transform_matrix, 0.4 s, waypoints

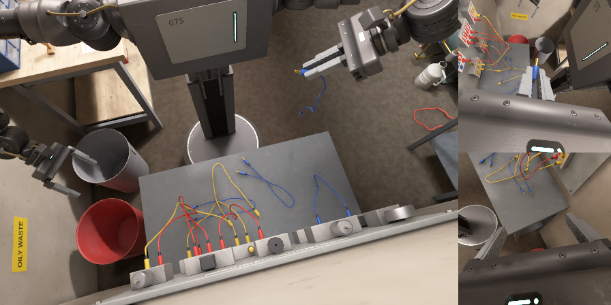R 343 -461 290, 45 59 -67, 89 -29 34, 110. L 347 189 609, -13 -78 -62, -99 16 0, 10. Base. Camera 649 -33 1078, -33 4 -94, 22 97 -4
right matrix: -0.006 0.893 0.449 0.343 0.757 -0.290 0.586 -0.461 0.654 0.343 -0.674 0.290; gripper: 0.110
left matrix: -0.101 -0.987 -0.128 0.347 -0.610 0.163 -0.775 0.189 0.786 -0.001 -0.618 0.609; gripper: 0.010
base: 0.000 0.000 0.000

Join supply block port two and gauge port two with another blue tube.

right matrix: -0.006 0.893 0.449 0.343 0.756 -0.290 0.587 -0.462 0.655 0.343 -0.674 0.290
left matrix: -0.107 -0.985 -0.135 0.344 -0.608 0.173 -0.775 0.189 0.787 -0.001 -0.617 0.630; gripper: 0.000
